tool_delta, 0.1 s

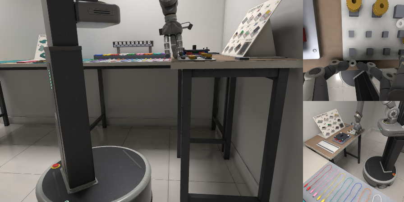R 122 53 1051, 13 99 -9, -15 -7 -99, 20, tips 0 -24 158, 30 124 157, 0 19 160, -30 124 157. Base. Camera 909, -1 26 97, 100 2 0

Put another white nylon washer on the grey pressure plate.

R500500500500500500493t500504500i500500500m500495500r500499501 B500500500
